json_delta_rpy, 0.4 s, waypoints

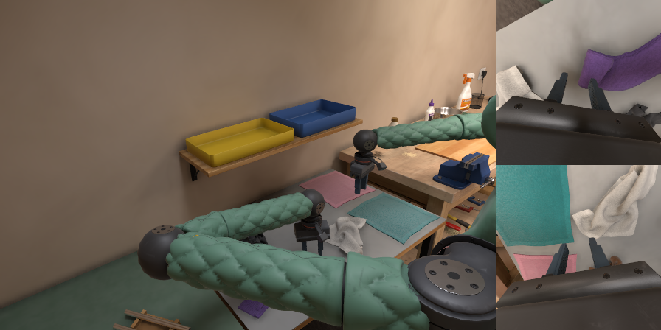R 650 -321 170, 0 0 -100, -17 98 0, 40. L 572 27 80, -2 -5 -100, 56 83 -5, 41. Camera -49 678 856, 75 -50 -43, -57 -82 -6

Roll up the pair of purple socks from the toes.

{"right": {"position": {"x": 0.3, "y": -0.2, "z": -0.3}}, "left": {"position": {"x": 5.9, "y": 7.7, "z": -51.8}, "rotation": {"roll": 11.2, "pitch": -6.9, "yaw": -0.7}, "grip": 0.34}}
